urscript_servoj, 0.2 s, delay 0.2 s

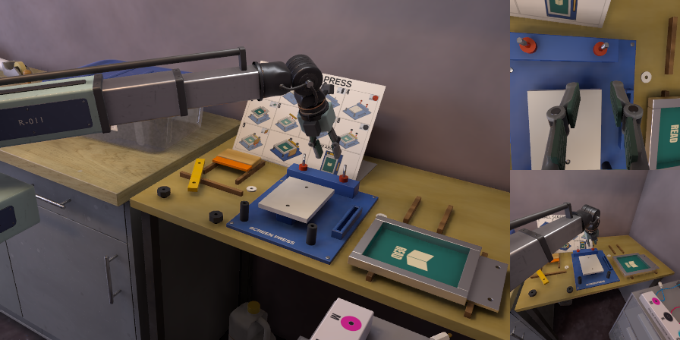R joints 46 96 135 138 10 -72 127, 652 -562 144, 41 -18 -90, 5 -97 22, 35. Torso joints 681. Base. Camera -399 -952 644, 78 44 -45, 51 -86 4
servoj([0.7962, 1.6764, 0.135, 0.138, 0.1731, -1.2493, 2.2252])
rq_move(162)
set_torso([0.681])
set_base([0.000, 0.000, 0.0000])

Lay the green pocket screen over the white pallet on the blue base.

servoj([0.9356, 1.6862, 0.168, 0.171, 0.1429, -1.4507, 1.6051])
